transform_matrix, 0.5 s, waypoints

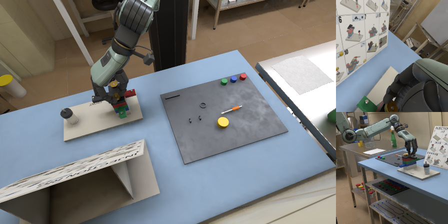R 619 -17 130, 1 0 -100, 59 -81 0, 12, tips 13 42 147, 31 70 149, 6 75 150, -14 51 68. Base. Camera 936 245 600, -51 -14 -85, -20 98 -4
matrix: 0.809 0.588 0.006 0.619 0.588 -0.809 0.001 -0.017 0.006 0.003 -1.000 0.130; gripper: 0.012; thumb: 0.013 0.042 0.147; index: 0.031 0.070 0.149; middle: 0.006 0.075 0.150; ring: -0.014 0.051 0.068
base: 0.000 0.000 0.000

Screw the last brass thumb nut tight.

matrix: 0.938 0.348 -0.001 0.619 0.348 -0.938 0.003 -0.019 0.000 -0.004 -1.000 0.131; gripper: 0.000; thumb: 0.030 0.077 0.131; index: 0.028 0.057 0.143; middle: 0.006 0.054 0.140
